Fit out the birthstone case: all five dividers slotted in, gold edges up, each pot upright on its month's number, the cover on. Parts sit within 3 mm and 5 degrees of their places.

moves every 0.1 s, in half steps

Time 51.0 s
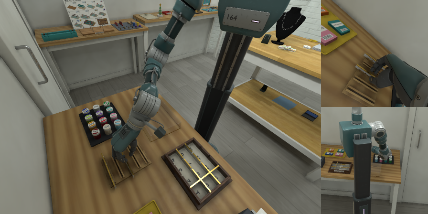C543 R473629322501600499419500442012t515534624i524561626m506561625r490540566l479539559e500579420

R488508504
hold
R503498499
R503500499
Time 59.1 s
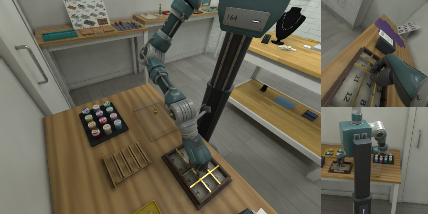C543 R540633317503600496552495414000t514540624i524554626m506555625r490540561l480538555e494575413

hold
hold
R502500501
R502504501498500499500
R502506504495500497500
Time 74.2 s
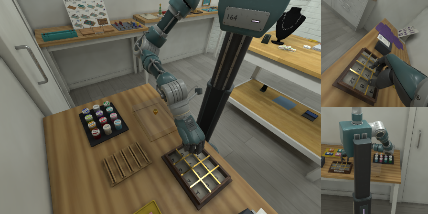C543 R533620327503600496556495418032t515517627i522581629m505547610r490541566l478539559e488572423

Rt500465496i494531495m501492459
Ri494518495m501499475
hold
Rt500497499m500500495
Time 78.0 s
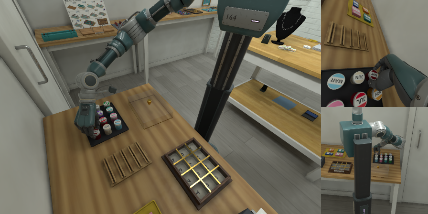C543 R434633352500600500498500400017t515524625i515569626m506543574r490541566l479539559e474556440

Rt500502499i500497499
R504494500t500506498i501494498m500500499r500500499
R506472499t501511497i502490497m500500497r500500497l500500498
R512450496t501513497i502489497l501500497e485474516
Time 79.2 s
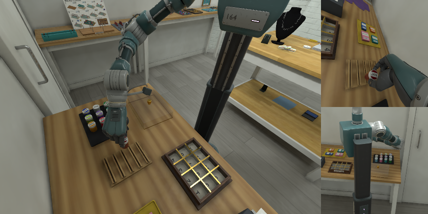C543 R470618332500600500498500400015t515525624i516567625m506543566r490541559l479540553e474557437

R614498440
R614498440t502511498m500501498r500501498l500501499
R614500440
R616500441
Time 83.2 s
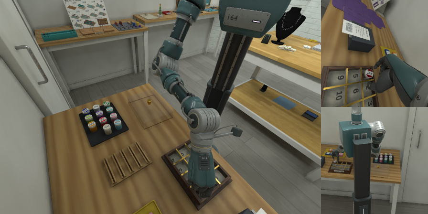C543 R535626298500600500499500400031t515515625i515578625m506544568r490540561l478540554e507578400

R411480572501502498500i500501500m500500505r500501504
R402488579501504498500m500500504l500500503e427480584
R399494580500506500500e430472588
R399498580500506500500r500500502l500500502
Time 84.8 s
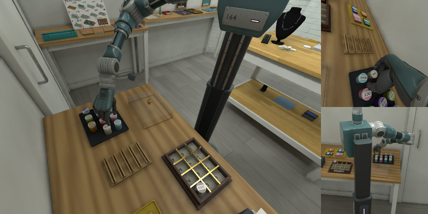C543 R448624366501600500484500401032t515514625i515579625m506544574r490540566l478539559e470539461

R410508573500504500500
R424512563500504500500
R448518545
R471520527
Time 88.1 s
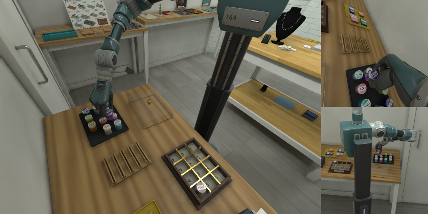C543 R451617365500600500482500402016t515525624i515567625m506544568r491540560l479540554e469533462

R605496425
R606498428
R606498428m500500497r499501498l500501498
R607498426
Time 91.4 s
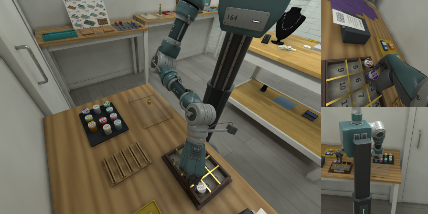C543 R533630305500600500482500402016t515525624i515567625m507545562r490542556l478542551e508581407

R502514501
hold
hold
Rt501509498i502491498r500501500
R502502501t500503500i500497500
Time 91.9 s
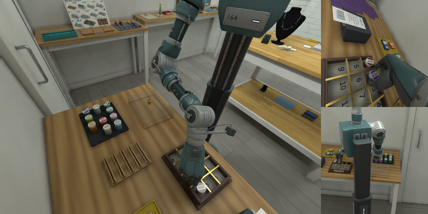C543 R533632305500600500482500402016t515525624i515567625m507545562r490542556l478542551e508581407

Rt500499500i500501500r500499500
Rt500499500i500501500r500499500
Rt500498500i500502500
R502498501t500498500i500502500
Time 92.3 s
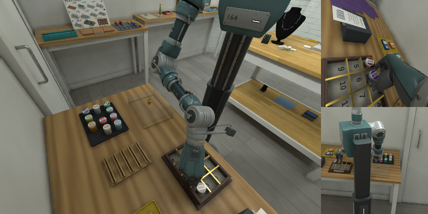C543 R533633305500600500482500402020t515523624i515570625m507545562r490542556l478542551e508581407

R501480503t500494500i500506500m500499502r500500501l500499501
R494464506t500492500i500509500m500499506r500498503l500500503
R470460524m500500507r500499506l500499504e464488520
R446466544m500500506l501498506e447482542
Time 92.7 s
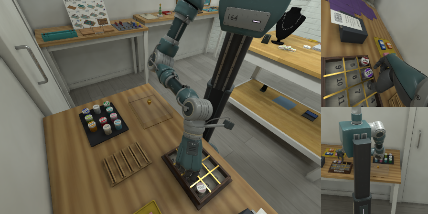C543 R528626309500600500482500402031t514516624i515578625m507544568r490540560l478541554e504580409

R423476560m500500506r500500503e438478563
R414484571r500500502l500499502e437474576
R409492575m500500503r500500502l500500502e438466582
R408496574e441460581
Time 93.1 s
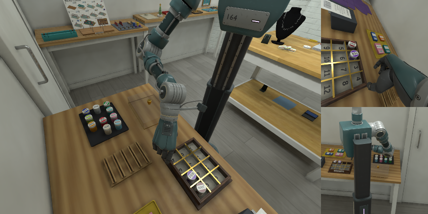C543 R509623324500600500482500402032t514515624i515579625m507544573r490540564l478540558e491574425

R408500574m500500501r500500502e445454579
R409500575r500500502l500499501e448446578
R409498575500502500500
R409500575
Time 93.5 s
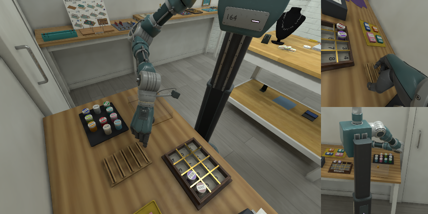C543 R490623340500600500481500402032t514515624i515579625m507544574r490540566l478539560e480563442

R408500574
R408500574l501500500
R408502574
R410506573
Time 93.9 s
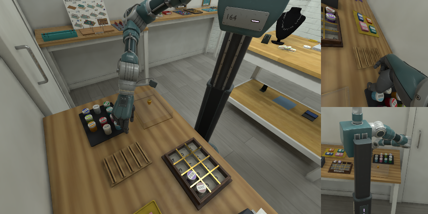C543 R469623355500600500481500402032t514515624i515579625m507544574r490540566l479539560e473549455

R420510565
R434512555
R456516539
R474518522
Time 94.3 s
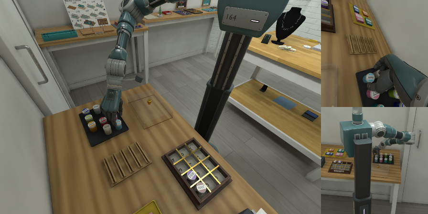C543 R457627366500600500481500402032t514515624i515579625m507544574r490540566l479539560e470539461

R491514511
hold
hold
hold
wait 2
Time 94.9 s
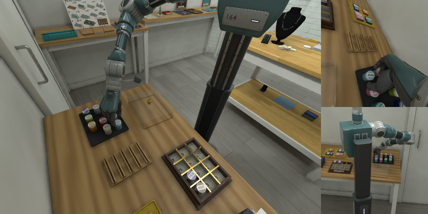C543 R455628367500600500481500402032t514515624i515579625m507544574r490540566l479539560e470539461

R504510498t501505500i500495500
R503522495502498501500
R503524495t500505500i500495500
R504520498t500504500i500495500
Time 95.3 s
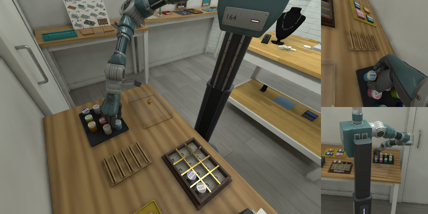C543 R455632366500600501482501402025t515519624i515574626m507544574r490540566l479539560e471542459

Rt500504500i500495500
Rt500504500i500495500
Rt500504500i500494500
R504500500t500505500i500494500
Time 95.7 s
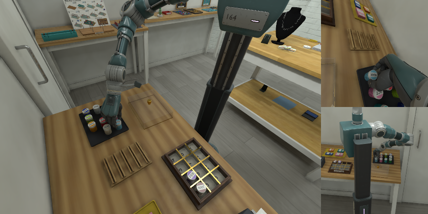C543 R455633366500600501482501402018t515523625i515569626m507544574r490540566l479539560e471543459

Rt500501500i500499500
R504496500t500505499i500495499l500500499
R506474499t500509498i501491498m500500497r500500497l500500498
R510450495t501512497i502488497l501500497
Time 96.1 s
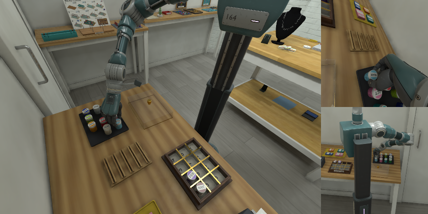C543 R456631366500600501482501402017t515524625i515568626m507544574r490540565l479539559e471542459

R529436481m500500497
R551438464t501513497i502487496m500500497r500500497l501500497
R577452447m500500497
R594466434m500500497r500500497l500500498
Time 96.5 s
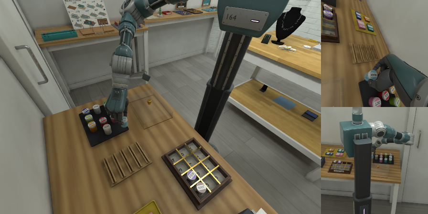C543 R468619357500600501482501402016t515525624i515567625m507544569r491540561l480539555e471541459

R603480428m500500497r499500497l500500498
R603490428e521564445
R605496429m500500497r500501497l500501498
R605498429
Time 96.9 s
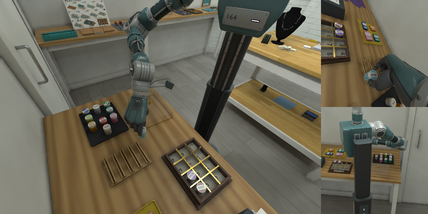C543 R489617341500600501482501402016t515525624i515567625m507544566r490541558l479540553e476556447

R605500429m500500497r500501498
R602498430m500501498r499501499l500501499
R604500431
R601502432
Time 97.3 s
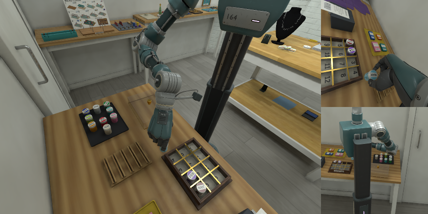C543 R511617326500600501482500402016t515525624i515567625m507545563r490542557l478541552e486570430

R594504439i501488497r500501499l500501499e549536424
R579506446
R558508461
R538510477
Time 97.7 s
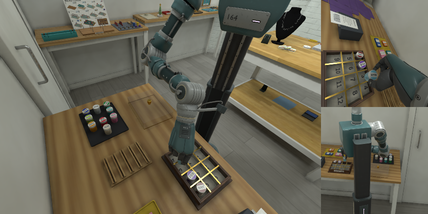C543 R525619316500600501482501402016t515525624i515567625m507545563r490542556l478542551e496576416

R518506490
hold
hold
R502518501498500499500
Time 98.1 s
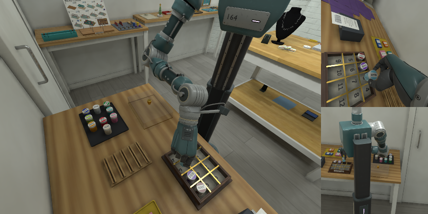C543 R526619315500600500482500402016t515525624i515567625m507545563r490542556l478542551e498577415

R502536501
R503548502
R503548502
R503538502
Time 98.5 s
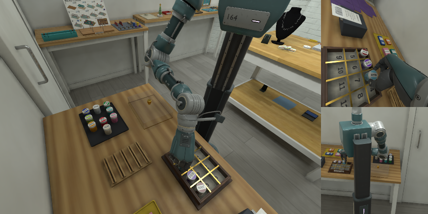C543 R526629315500600500482500402016t515525624i515567625m507545563r490542556l478542551e500579416

R503526499
R503512499
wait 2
R502502501t501510498i501490498r500501500
Rt500503499i500497499r500501500
Rt500499500i500501500r500499500
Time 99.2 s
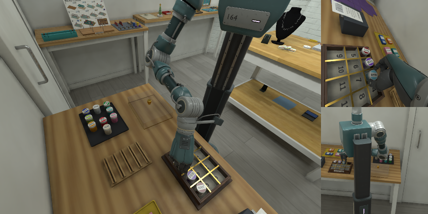C543 R526632315500600500482500402018t515524624i515568625m507545563r490543556l478542551e501579417

Rt500499500i500501500r500499500
Rt500498500i500502500
R502498501t500498500i500502500
R501482503t500494500i500506500m500499502r500500501l500499501
R493464507t500491500i500510500m500499505r500498503
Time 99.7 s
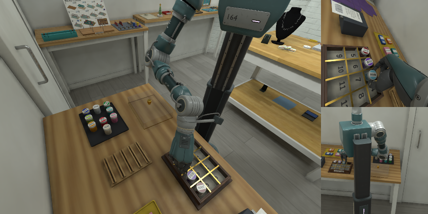C543 R526630315500600500482500402024t515520624i515573625m507544564r490542557l478541551e500579417

R468460524t500493500m500498507r500499506l501498505
R440468545m500499507r500499504l501499504e445470545
R418478561m499500506r500500503l501498504
R406486568r500500502l500499504
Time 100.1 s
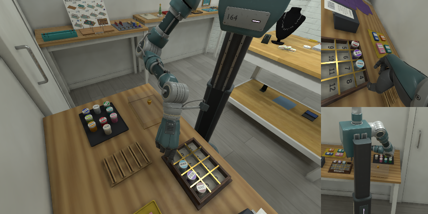C543 R512624326500600500482500402032t515514624i515580625m506543573r490540562l479539556e491573426

R404494572r500500502l500500504
R404496572m500500501r500500502
R403498573r500500502
R401500572r500500502
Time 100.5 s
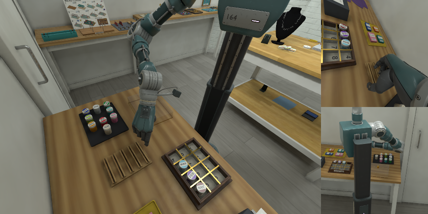C543 R491623341500600500482500402033t515514624i515580625m506543574r490540564l478539559e480562443

R401500572r500500502
R401500572e462420556
R403498571
R401500572
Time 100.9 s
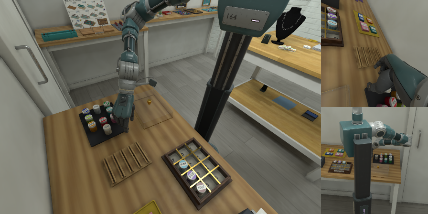C543 R472623355500600500482500402033t515514624i515580625m506543574r490540566l478539560e472546456

R403500573
R404498572
R407500571
R407500571
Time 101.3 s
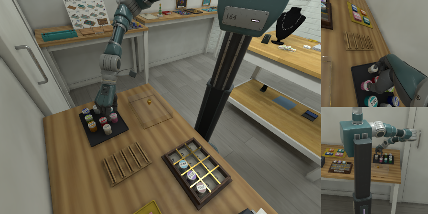C543 R448623372500600500482500402033t515514624i515580625m506543574r490540566l478539560e468532462

R407502571e499478516
R408504569e506498516
R419508564
R429512555
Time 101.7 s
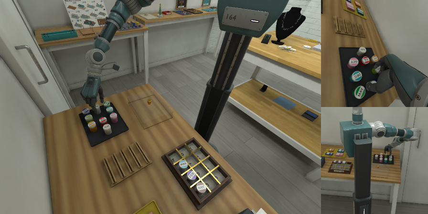C543 R430624385500600500482500402033t515514624i515580625m506543574r490540566l478539560e469529465

R454518539
R473520523
R491514511
hold
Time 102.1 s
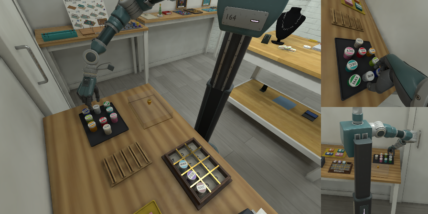C543 R422629391500600500482500402033t515514624i515580625m506543574r490540566l478539560e470534465

hold
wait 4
R501496498
hold
hold
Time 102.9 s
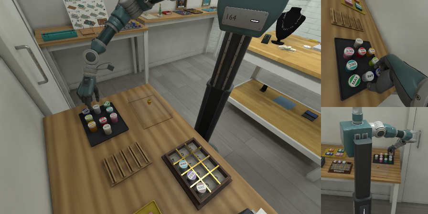C543 R422628391500600500482500402033t515514624i515580625m506543574r490540566l478539560e470534464

R504498500
hold
R504498500
Re509522501
Re517532506
Re518538505
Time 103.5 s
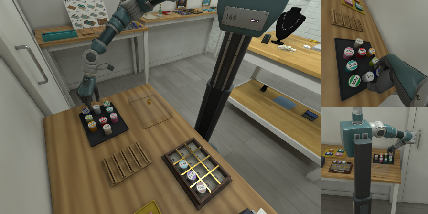C543 R422628391500600500482500402033t515514624i515580625m506543574r490540566l478539560e472537465

R504498500e520536506
R504498500500500500500e521536504
R504500500e523542501
Re527546498
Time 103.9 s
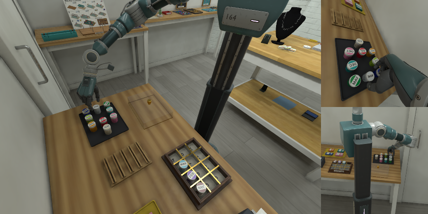C543 R422628390500600500482500402033t515514624i515580625m506543574r490540566l478539560e476544467

Re528546497
Re529546492
R504498500e521536492
hold
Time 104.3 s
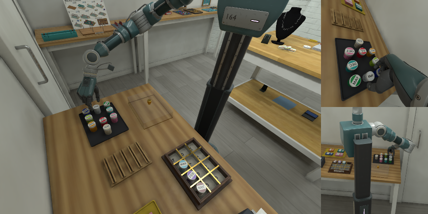C543 R422628391500600500482500402033t515514624i515580625m506543574r490540566l478539560e482553466

R503498502500500500500
R502498501
hold
Rt500502500i500498500
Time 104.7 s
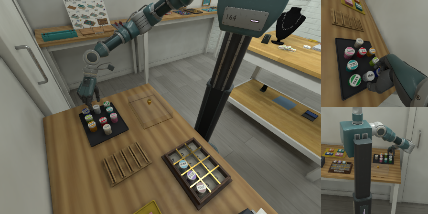C543 R422628391500600500482500402033t515514624i515580625m506543574r490540566l478539560e482553466

R503506499t500505500i500495500
R502516497
R502522497t500505500i500495500
R503520499t500504500i500494500
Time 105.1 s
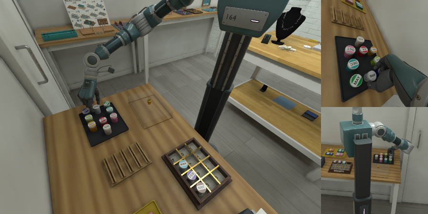C543 R422632390500600500482500402025t515519624i515575625m506543574r490540566l478539560e482555464

R503512502t500504500
Rt500504500i500494500
R504498500t500504500i500494500
Rt500504500i500494500
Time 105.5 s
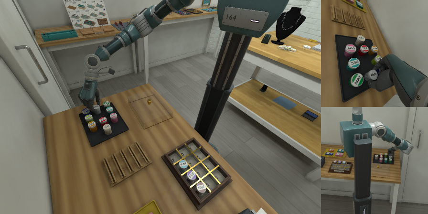C543 R422633390500600500482500402019t515523624i515569626m506543574r490540566l478539560e483556463

Rt501500500i500498500
R503496499t501504499i501495499
R503476499t501509498i502491497m500500497r500500497l501500498
R503450499t500512497i501488496
R514436493i501489497m500500497r500500497l501500497
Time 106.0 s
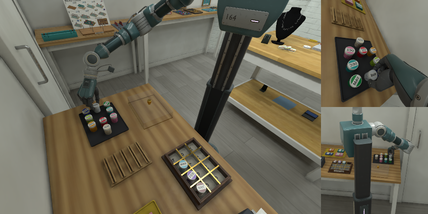C543 R422630390500600500482500402017t515523624i516567625m506543572r490540564l479539559e482553466

R535436479t501512497m500500497r500500497
R565450458m500500497r500500497l500500498
R591464440m500500497r500500497l500500498
R606478430
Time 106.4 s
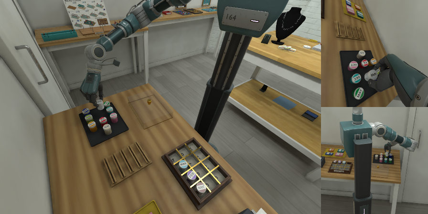C543 R434618382500600500482500402016t515524624i515567625m506543568r490540561l479539555e481547471

R610488428t501511498i502488497m500500497r500501497l500501498
R611494426
R613498427m500500497r500501498l500501498
R613498427
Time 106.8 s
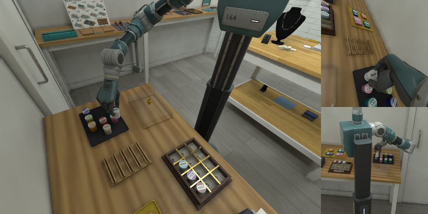C543 R458617366500600500482500402016t515524624i516567625m506543565r490541558l479541553e484554468

R610498428i501489497m500501498r499501498l500501498e538570455
R610498428
R612498429
R612498429m500501499r500502499
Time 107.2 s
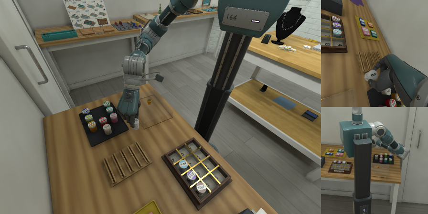C543 R481616351500600500482500402017t515524624i515567625m506544563r490542556l478542551e493569457

R610498428
R611500426
R612500429
R603502435
